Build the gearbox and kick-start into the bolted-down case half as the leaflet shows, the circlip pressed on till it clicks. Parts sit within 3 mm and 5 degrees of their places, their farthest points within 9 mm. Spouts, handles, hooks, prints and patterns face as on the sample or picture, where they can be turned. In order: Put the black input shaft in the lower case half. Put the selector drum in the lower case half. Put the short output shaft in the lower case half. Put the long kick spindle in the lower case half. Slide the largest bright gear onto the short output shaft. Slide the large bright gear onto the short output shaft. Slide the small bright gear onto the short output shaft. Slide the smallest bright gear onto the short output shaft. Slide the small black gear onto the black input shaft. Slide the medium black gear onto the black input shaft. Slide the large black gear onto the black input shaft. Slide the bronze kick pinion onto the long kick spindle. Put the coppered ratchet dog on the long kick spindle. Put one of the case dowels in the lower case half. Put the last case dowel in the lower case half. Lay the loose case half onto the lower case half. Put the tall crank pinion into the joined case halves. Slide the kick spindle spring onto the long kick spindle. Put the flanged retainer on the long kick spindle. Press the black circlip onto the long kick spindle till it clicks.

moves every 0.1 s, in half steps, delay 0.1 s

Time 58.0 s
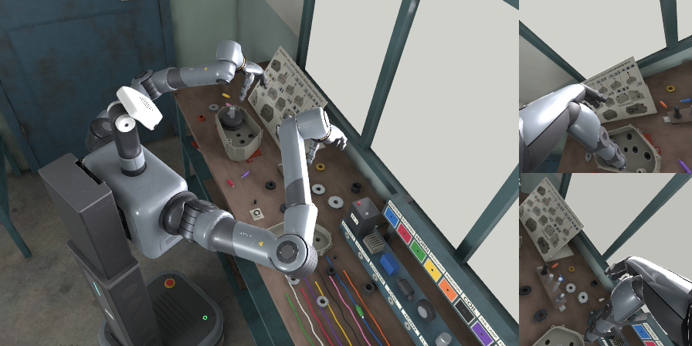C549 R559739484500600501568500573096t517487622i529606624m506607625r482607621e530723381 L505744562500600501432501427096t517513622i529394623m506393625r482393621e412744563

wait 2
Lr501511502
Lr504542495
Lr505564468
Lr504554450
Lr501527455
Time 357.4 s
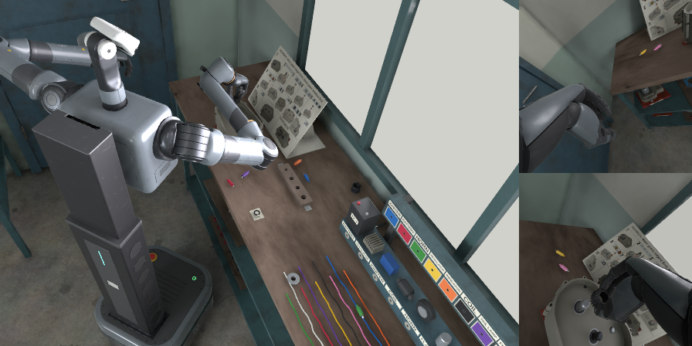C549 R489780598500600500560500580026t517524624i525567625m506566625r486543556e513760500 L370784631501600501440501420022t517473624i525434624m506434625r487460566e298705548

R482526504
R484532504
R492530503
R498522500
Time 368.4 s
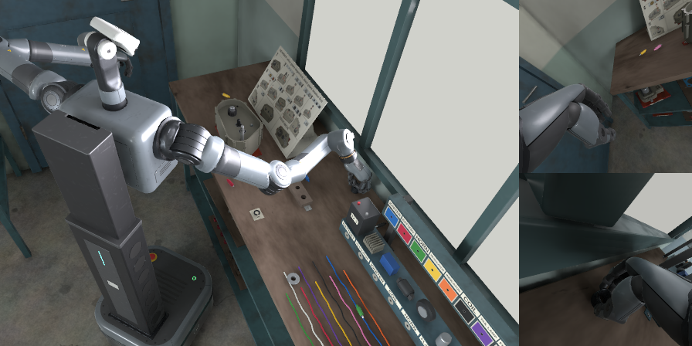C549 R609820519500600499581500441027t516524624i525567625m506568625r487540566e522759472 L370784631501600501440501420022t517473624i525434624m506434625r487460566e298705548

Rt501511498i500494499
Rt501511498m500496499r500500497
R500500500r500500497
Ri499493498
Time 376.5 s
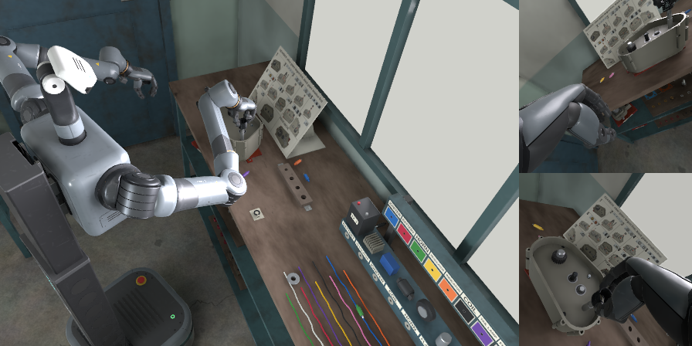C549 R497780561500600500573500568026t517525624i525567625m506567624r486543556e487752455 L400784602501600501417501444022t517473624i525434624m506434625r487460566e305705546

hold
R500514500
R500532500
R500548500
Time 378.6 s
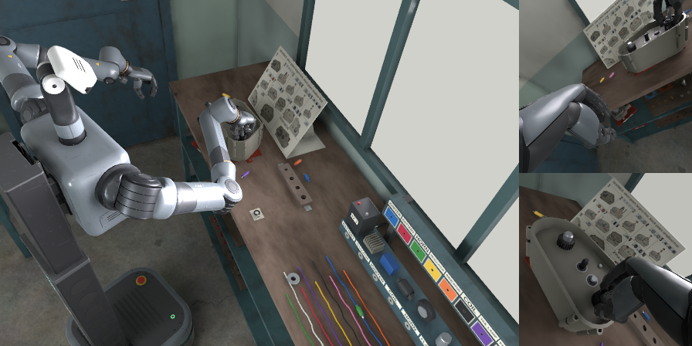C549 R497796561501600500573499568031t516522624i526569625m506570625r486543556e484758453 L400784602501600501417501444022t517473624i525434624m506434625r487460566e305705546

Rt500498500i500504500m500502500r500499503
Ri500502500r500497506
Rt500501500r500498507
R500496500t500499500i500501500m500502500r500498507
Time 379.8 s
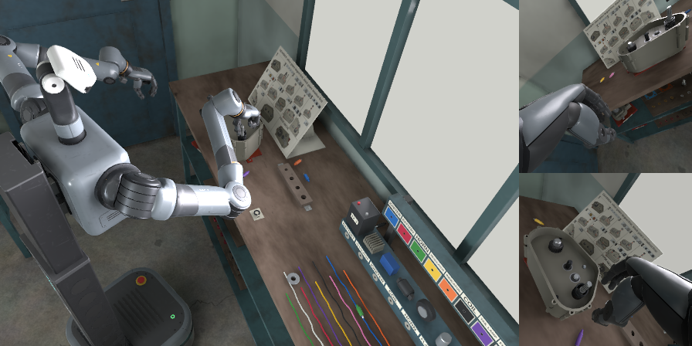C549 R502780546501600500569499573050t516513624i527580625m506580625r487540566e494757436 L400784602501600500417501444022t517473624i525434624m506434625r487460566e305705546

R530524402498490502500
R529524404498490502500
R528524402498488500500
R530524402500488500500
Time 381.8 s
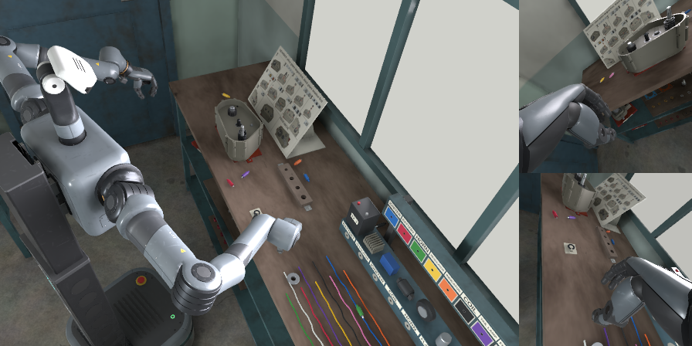C549 R536805437500600500535500594050t516513624i527580625m506580625r487540566e472720355 L400784602501600500417501444022t517473624i525434624m506434625r487460566e305705546

R521518427498490500500
R518512445498492500500
R512508466
R506506479498498500500
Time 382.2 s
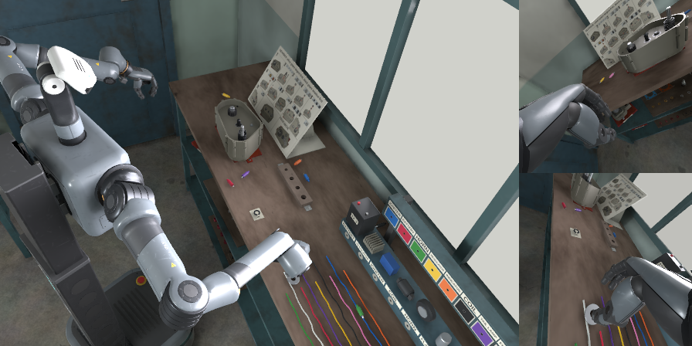C549 R540809423500600500530500596050t516513624i527580625m506580625r487540566e468727352 L400784602501600501417501444022t517473624i525434624m506434625r487460566e305705546

R503502490
hold
R500500500500500500500
hold
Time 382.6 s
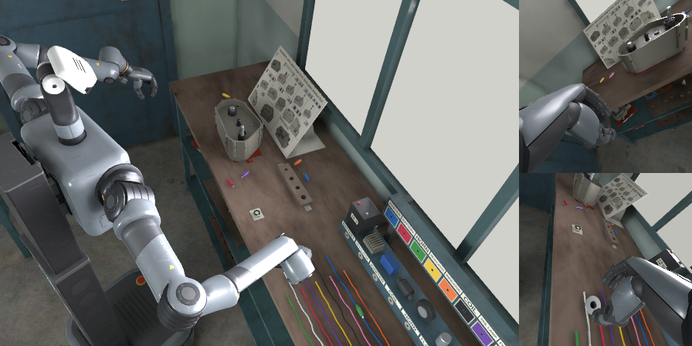C549 R541809421500600500529500596050t516513624i527580625m506580625r487540566e468727352 L400784602501600501417501444022t517473624i525434624m506434625r487460566e305705546

hold
R508520499
R514542500
R512550501
R506546499
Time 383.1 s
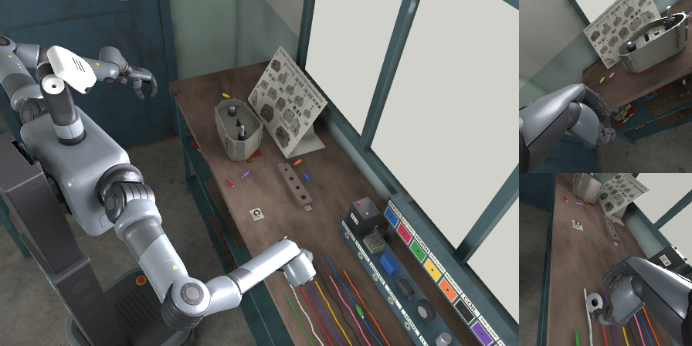C549 R543816421499600500529500596050t516513624i527580625m506580625r487540566e470732354 L400784602501600501417501444022t517473624i525434624m506434625r487460566e305705546

R502538500e505518507
R500528500502500498500e505510505
R500520500e502508504
R498514500e496510500
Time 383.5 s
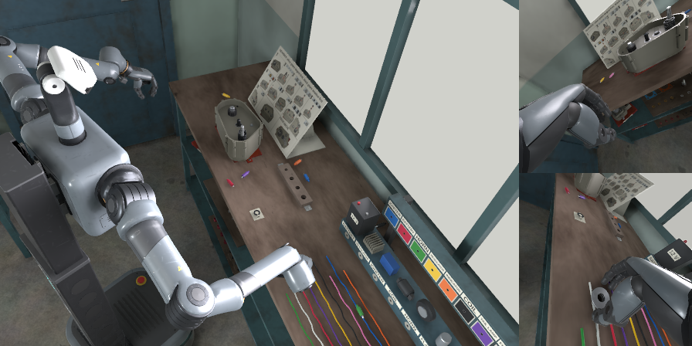C549 R543823421500600501529499596050t516513624i527580625m506580625r487540566e471735356 L400784602501600501417501444022t517473624i525434624m506434625r487460566e305705546

R500508500
hold
R500504498
hold
Rt500503500i500497500m500497500
Rt500505500i500495500m500495500
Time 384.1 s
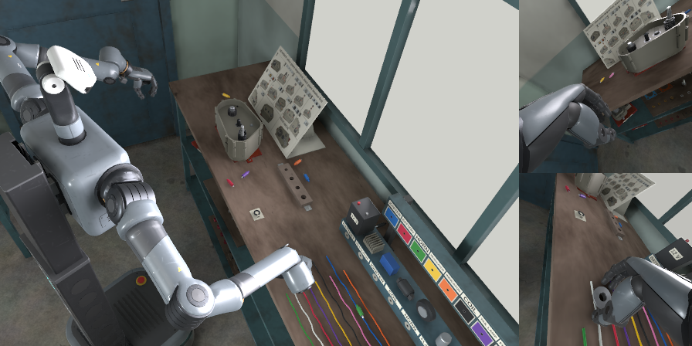C549 R543824421500600500529499596051t517513624i527580625m506580625r487540566e471736356 L400784602501600501417501444022t517473624i525434624m506434625r487460566e305705546

R500506498m500495500
Rt500505500i499494500m500495500
Rt500505500i499493500m500495500
Rt500505500i499493500m500495500
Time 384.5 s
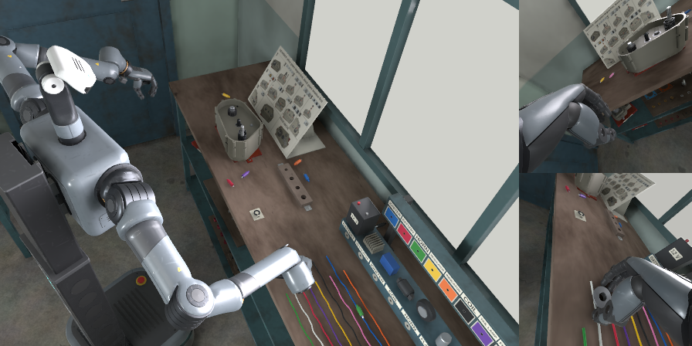C549 R543824421501600500529499596042t516515624i526575625m506573625r487540566e471736356 L400784602501600501417501444022t517473624i525434624m506434625r487460566e305705546

Rt500505500i499492499m500495500
Rt500506500i499492499m500495500
Rt500502500i500495500m500495500
Ri500498500m500499500
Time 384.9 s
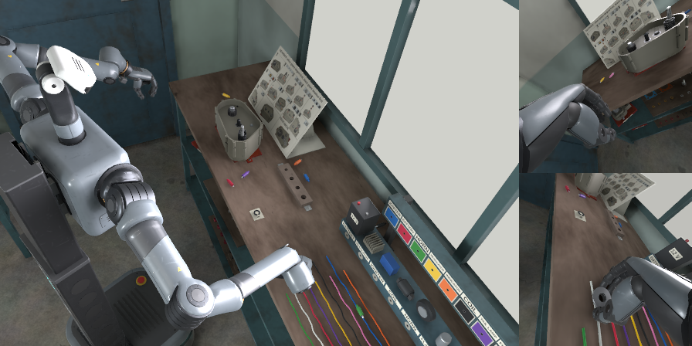C549 R543824421501600500529500596036t516517624i526569625m506568625r487540566e471736356 L400784602501600501417501444022t517473624i525434624m506434625r487460566e305705546

Rt501507499i500496499m500498499
Rt501513498i500495498m500497498r500500497
Rt502517497i499493498m500495498
Rr500500497
Ri499492498m500494498r500500497
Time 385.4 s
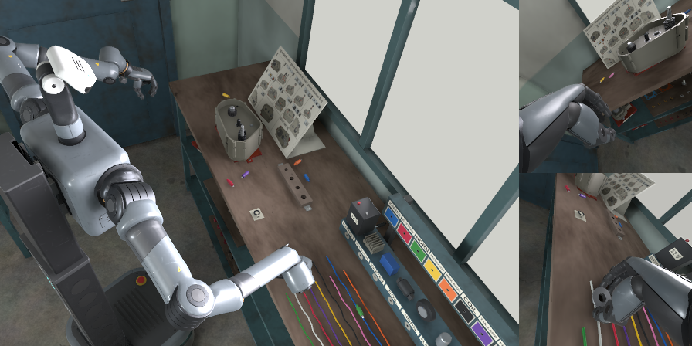C549 R543824421500600500529500596034t516517624i526569625m506567624r487540564e471736356 L400784602501600501417501444022t517473624i525434624m506434625r487460566e305705546

R498502500t501516497i499491498r500500497
R498484502
R501462510r500500497
R505446540500502500500
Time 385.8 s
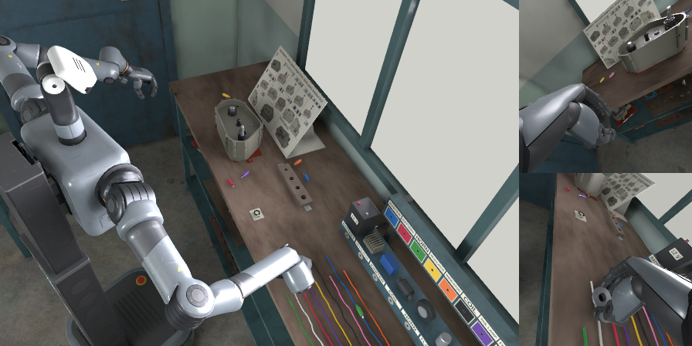C549 R543821421500600500529500596034t516518624i526569625m506567624r487540561e471733355 L400784602501600501417501444022t517473624i525434624m506434625r487460566e305705546

R506444570t501511498i499493498m500496499r500501497
R507454590500502500500
R506468598500504500500r500501498
R504472598500504500500t502512498r500501499
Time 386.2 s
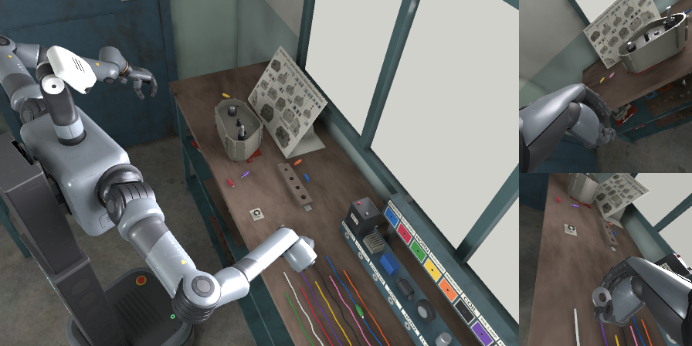C549 R545811437500600500530500595034t516518624i526569625m506567624r487541558e479729360 L400784602501600501417501444022t517473624i525434624m506434625r487460566e305705546

R502470598502504500500t502514498i499492499m500495499r500501499
R498470599502504500500t502515498r500501499
R494472599i499491498m500494498
R490472600500504500500
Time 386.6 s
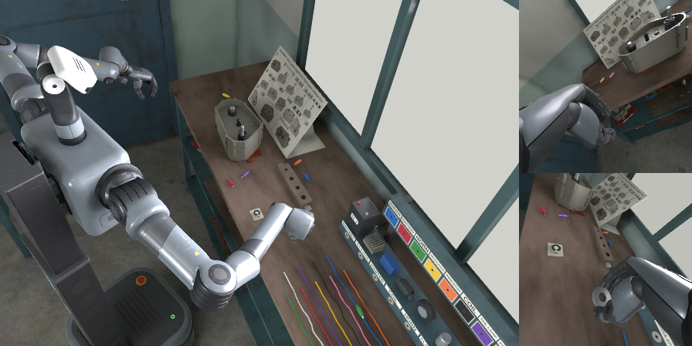C549 R545804459500600500533500594034t516518624i526569625m506568625r486542556e486734369 L400784602501600501417501444022t517473624i525434624m506434625r487460566e305705546

R488470600t501513498i499491498m500495498
R484470599502504498500t501514498m500495498
R481470597502504498500
R477472595
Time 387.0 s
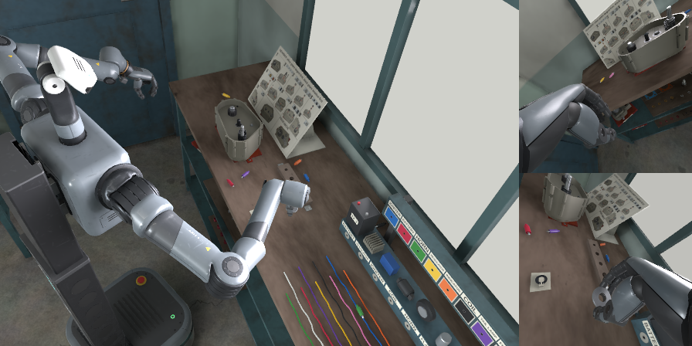C549 R542798481500600500536500593034t516518624i526569625m506567624r486542556e492743381 L400784602501600501417501444022t517473624i525434624m506434625r487460566e305705546

R473472596502504500500t501511498i499493498m500496499
R469472594
R467470593500504500500
R465470591
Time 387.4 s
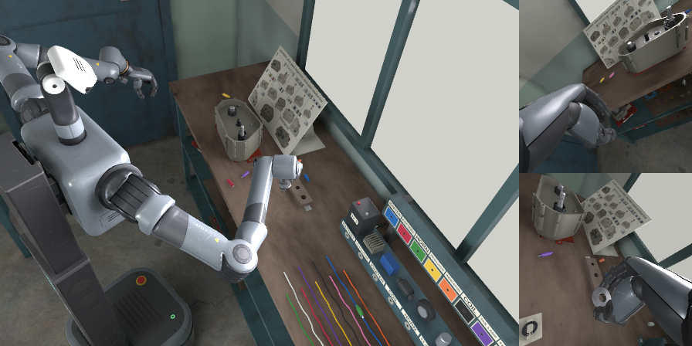C549 R536792503500600500538500592034t516518624i526569625m506567625r486542556e497749397 L400784602501600501417501444022t517473624i525434624m506434625r487460566e305705546

R461472591502502500500
R456472590502504500500
R452470588500504500500
R450470587500504500500
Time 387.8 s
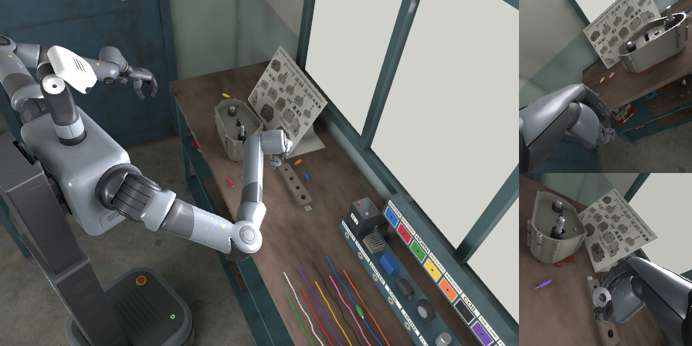C549 R526786523500600500541500591034t516518623i526569625m506567625r486542556e499752415 L400784602501600501417501444022t517473624i525434624m506434625r487460566e305705546

R448472585
R446472583502502498500
R443472581502504498500
R441472578500504500500
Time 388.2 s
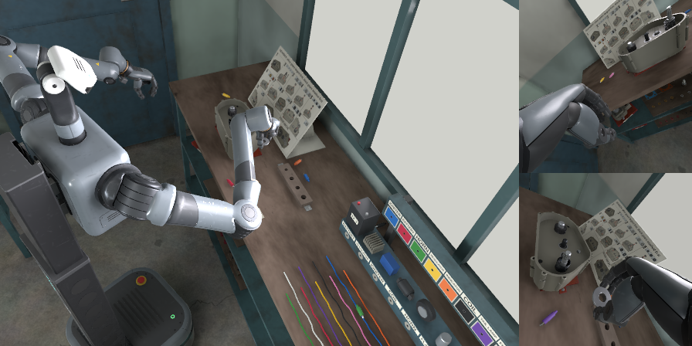C549 R515779542500600501543499590034t516518623i526569625m506567625r486542556e497752433 L400784602501600501417501444022t517473624i525434624m506434625r487460566e305705546

R440472574e487482574
R447476563500502500500
R457480547502504500500
R471486530
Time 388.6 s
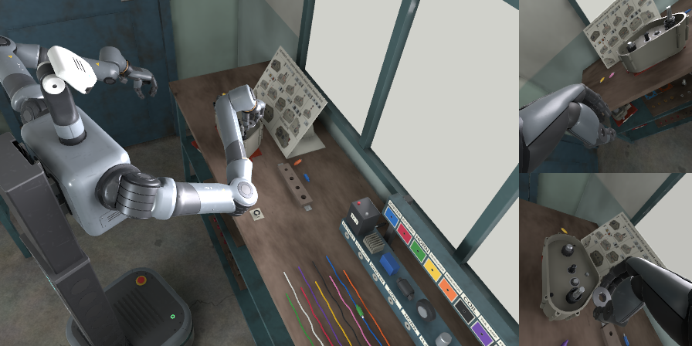C549 R502774557500600500545500589034t516518623i526569625m506567625r486542556e494748448 L400784602501600501417501444022t517473624i525434624m506434625r487460566e305705546

R484492516
R493496509
hold
R498500500
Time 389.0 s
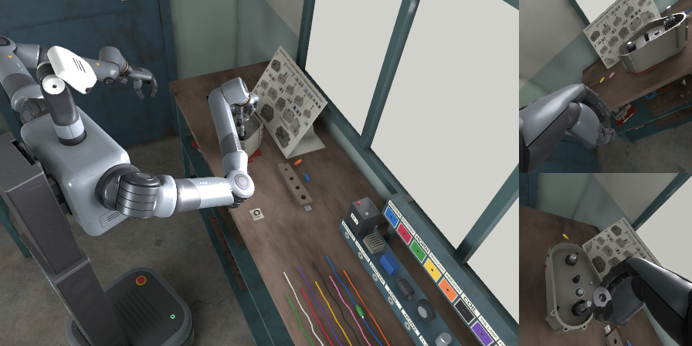C549 R499772561500600501546499589034t516518623i526569625m506567625r486542556e493748451 L400784602501600501417501444022t517473624i525434624m506434625r487460566e305705546

hold
hold
hold
R498516500
R494532499
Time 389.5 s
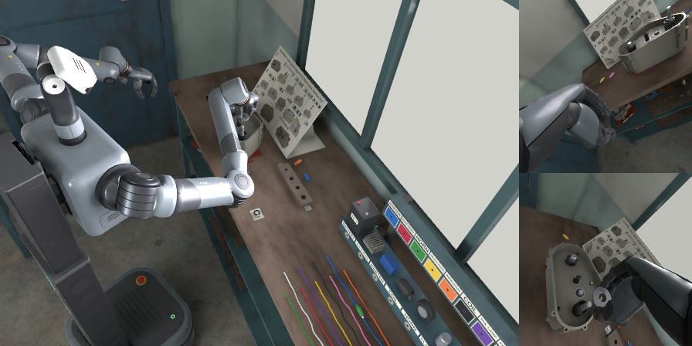C549 R499773561500600501545499589034t516518623i526569625m506567625r486542556e493748450 L400784602501600501417501444022t517473624i525434624m506434625r487460566e305705546

R494540499
R498536498
R500526500
R500516500
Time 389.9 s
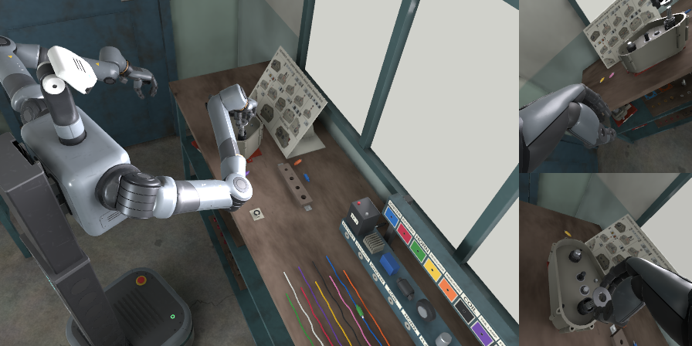C549 R498781561500600501545499589034t516518623i526569625m506567625r486542556e491752449 L400784602501600501417501444022t517473624i525434624m506434625r487460566e305705546

R500510500t502512499
R500508498
hold
R500500500
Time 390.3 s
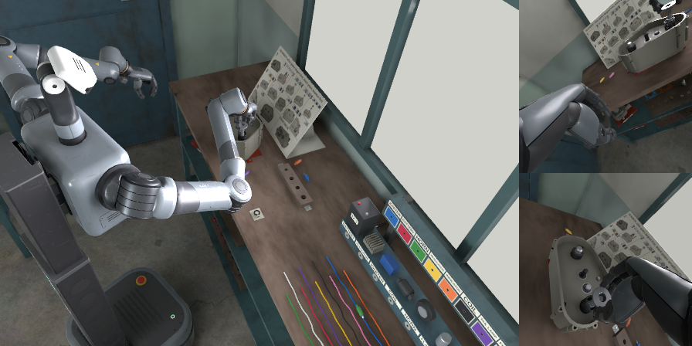C549 R498783561500600501545499589034t517518624i526569625m506567625r486542556e491752449 L400784602501600500417501444022t517473624i525434624m506434625r487460566e305705546

hold
hold
R500516500
R500532500
R500538498
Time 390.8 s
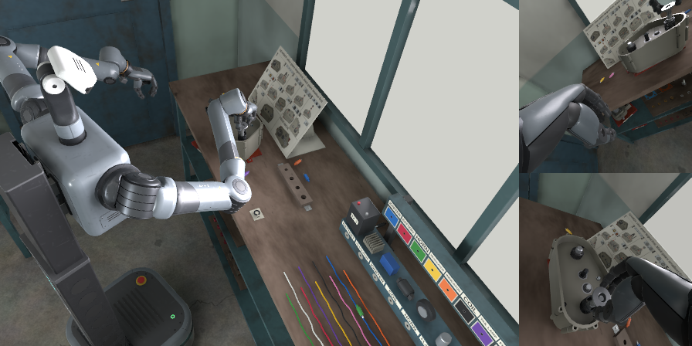C549 R498786561500600501545499589034t517518624i526569625m506567625r486542556e490754449 L400784602501600501417501444022t517473624i525434624m506434625r487460566e305705546

R500538498
R500530500
R498518500
R498510498
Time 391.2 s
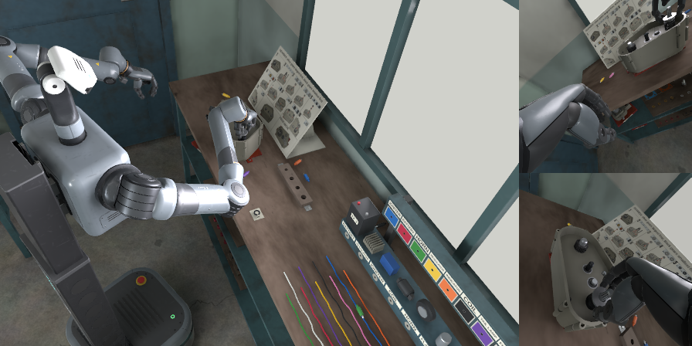C549 R498793561500600501545499589034t517518624i526569625m506567625r486542556e489756448 L400784602501600501417501444022t517473624i525434624m506434625r487460566e305705546

hold
R500498498
R500498498
hold
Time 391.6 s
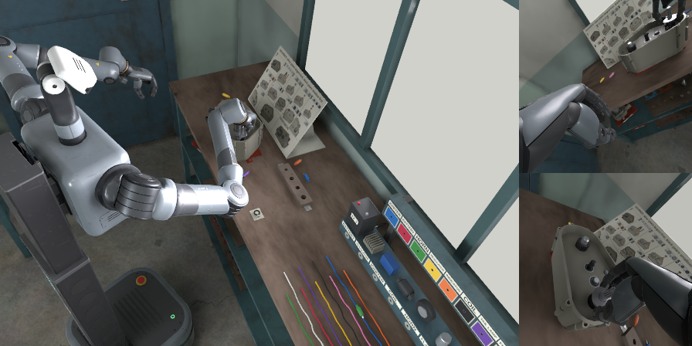C549 R498794561500600501545499589034t517518624i526569625m506567625r486542556e489757448 L400784602501600501417501444022t517473624i525434624m506434625r487460566e305705546

R500498502
hold
hold
R502500500
hold
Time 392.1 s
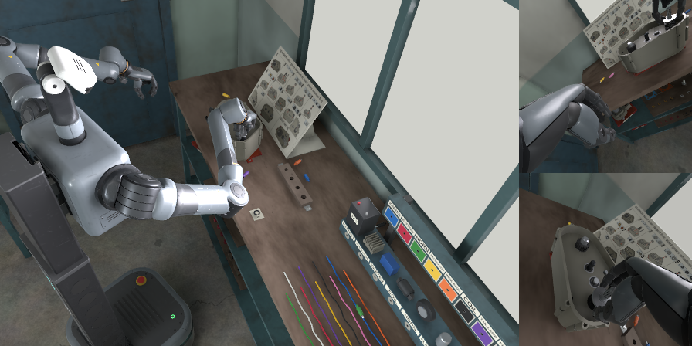C549 R498794561500600501545499589034t517518624i526569625m506567625r486542556e489756448 L400784602501600501417501444022t517473624i525434624m506434625r487460566e305705546

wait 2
Rt500506499i500497499m500498499
Rt500501500i500499500m500499500
Rt500499500i500501500m500501500
Rt500498500i500502500m500502500
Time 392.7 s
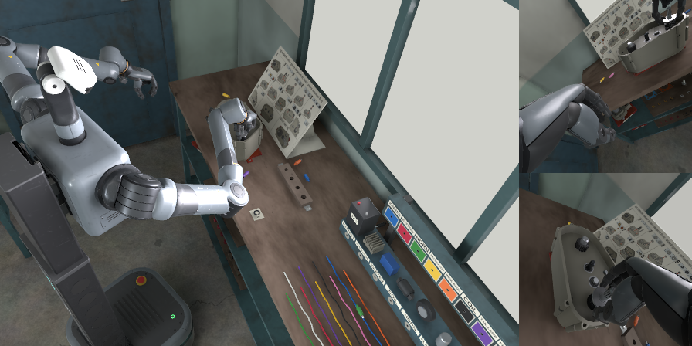C549 R498794561500600501545499589036t517517624i526570625m506568625r486542556e489756448 L400784602501600501417501444022t517473624i525434624m506434625r487460566e305705546

Rt500498500i500502500m500503500
Rt500497500i500503500m500503500
Ri501505500m500507500r500499504
Rt500501500r500498506
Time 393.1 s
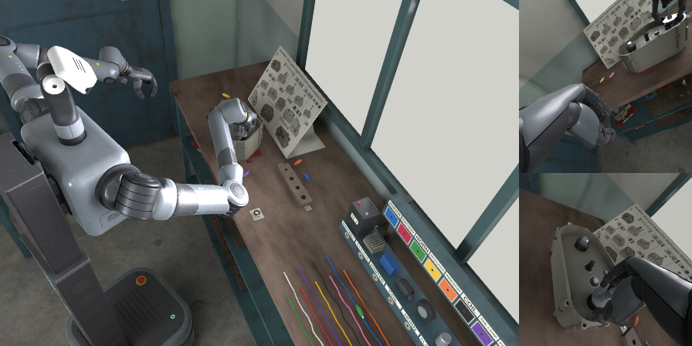C549 R498794561500600501545499589041t517514624i526573625m506571625r486542556e489756448 L400784602501600501417501444022t517473624i525434624m506434625r487460566e305705546

Rt500503500r500498508
hold
R500498500r500500504
R500484500r500500503
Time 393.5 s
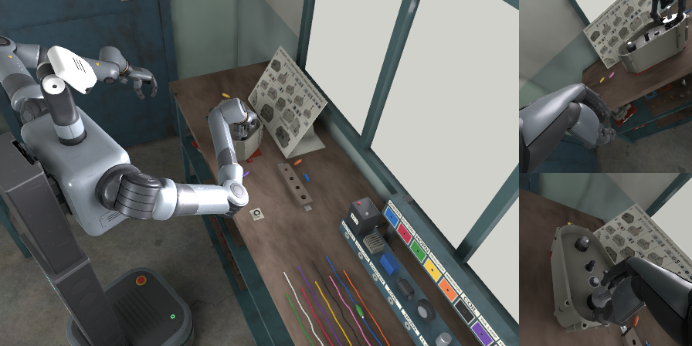C549 R498794561500600501545499589044t517516624i526576625m506576625r487540564e489756448 L400784602501600501417501444022t517473624i525434624m506434625r487460566e305705546

R500466500e510482503
R500456498
R498454498
R500458500
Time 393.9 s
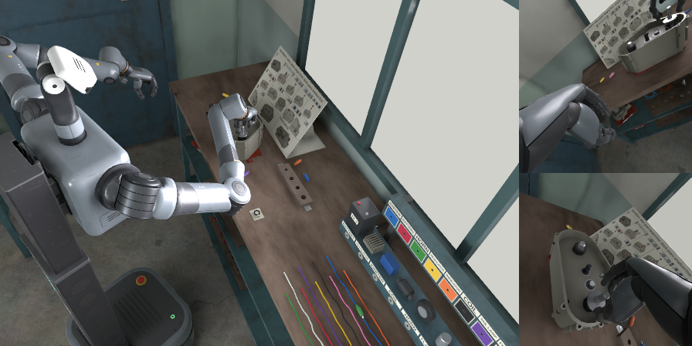C549 R498786561500600501545499589044t517516624i526576625m506576625r487540567e491753449 L400784602501600500417501444022t517473624i525434624m506434625r487460566e305705546

R500468500
R500480500498500500500
hold
hold
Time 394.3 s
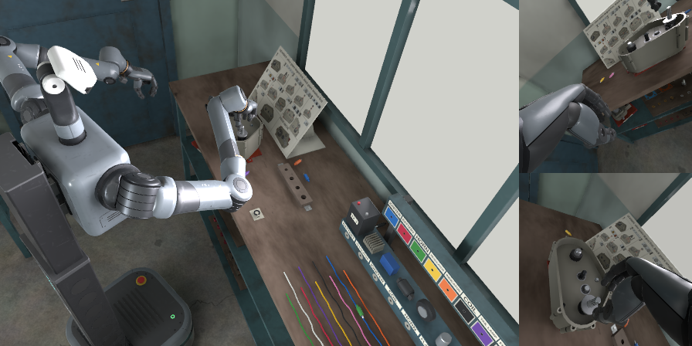C549 R498780561500600500545500589044t517516624i526576625m506576625r487540567e492751450 L400784602501600501417501444022t517473624i525434624m506434625r487460566e305705546

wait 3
Ri500502500
Rt500494501i501509502m500490495
Rt500483501i502517502m500477481
Rt500476499i502523499m500470462
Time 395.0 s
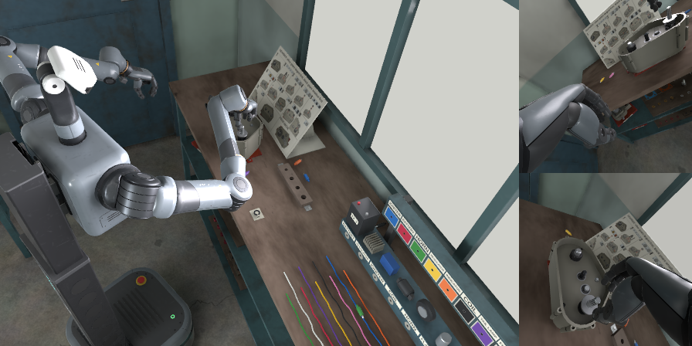C549 R498780561500600500545500589049t516510625i527585627m506566619r487540567e492751450 L400784602501600501417501444022t517473624i525434624m506434625r487460566e305705546

Rt501477497i502520497m500478458
Rm500490470
hold
Rt500497499m500499495
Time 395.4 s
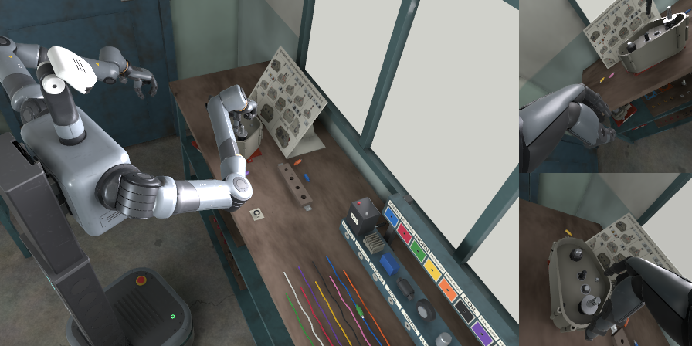C549 R498780561500600500545500589070t517488622i529605624m506544577r487540567e492751450 L400784602501600501417501444022t517473624i525434624m506434625r487460566e305705546

hold
R503498488500504500500t499504501i499495501m500500499
R508492467500510500500t500511501i499489501
R513496442502518500500t500511502i499489501
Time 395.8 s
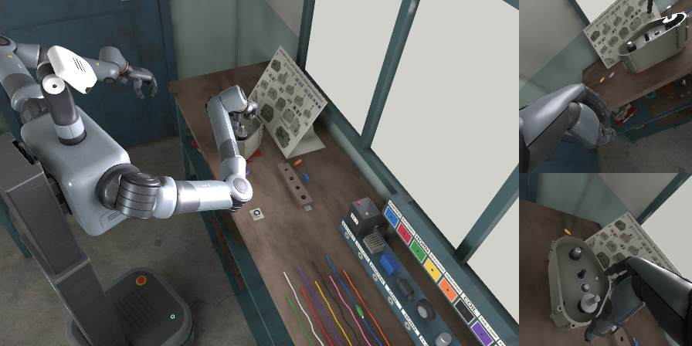C549 R499780558500600500549500587064t517491623i528600625m506544575r487540567e492752447 L400784602501600500417501444022t517473624i525434624m506434625r487460566e305705546

R516506417502526500500t500512499i499488497
R519522403500532500500t500511494i499488491
R520536403498532500500t500512489i499487486
R521546407498530500500t500513485i499489487e498526420
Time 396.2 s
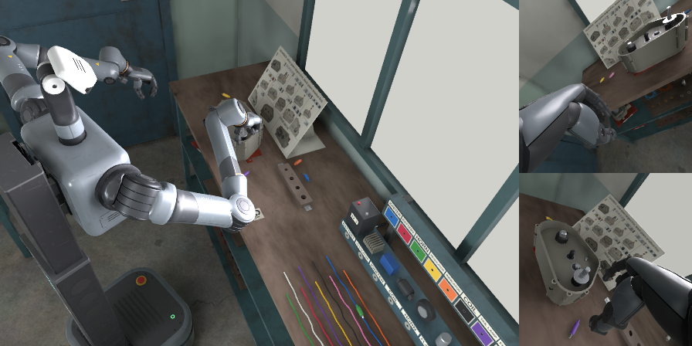C549 R503784538501600501567499575039t517507619i527583617m506544575r487540567e494759431 L400784602501600501417501444022t517473624i525434624m506434625r487460566e305705546

R519548409500530500500t500509491i500497497e496520420
R517550407500530498500t500505499i500496499m500500499r500500499
R517550409500530498500t500500498i500499498m500500499r500500501
R519550409498530500500t500502498i500497497m500500499r500500501
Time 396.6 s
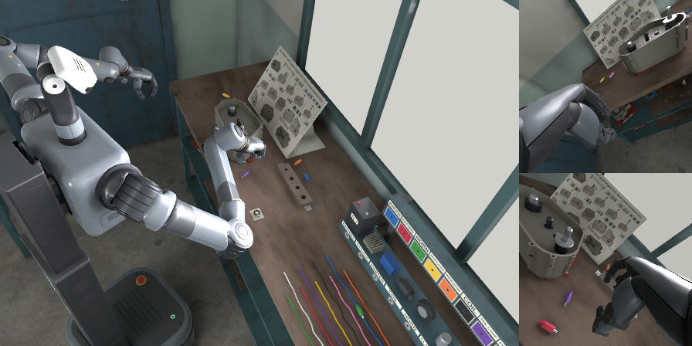C549 R507795518502600502582498557028t517516611i527576611m506544575r487540566e492763413 L400784602501600500417501444022t517473624i525434624m506434625r487460566e305705546

R519548409498530500500t500501497i500499498m500500501r500500501
R519548411500528500500t500502498i500498499m500500501r500500499
R519548411500528500500t500509498i499491497m500500498r500500497e477500428
R516544419498526498500t500500499i500499500m500500499r500500499e481496440
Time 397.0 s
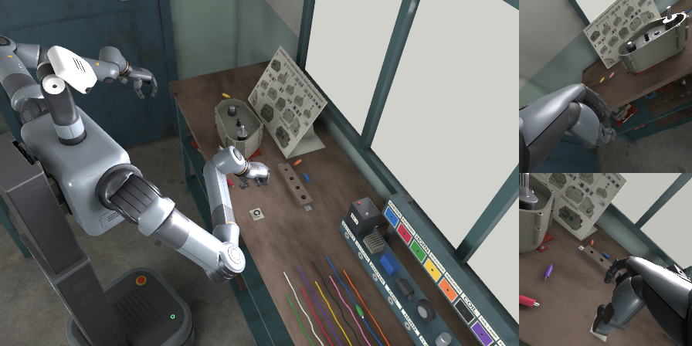C549 R511806498502600501593498538024t517519608i526573608m506544575r487540566e486765396 L400784602501600500417501444022t517473624i525434624m506434625r487460566e305705546

R514536432498522498500t500499500i500502501m500500501e482496454
R508526453500516500500m500500501
R504516469500510500500m500500501r500500501
R504510483498506500500
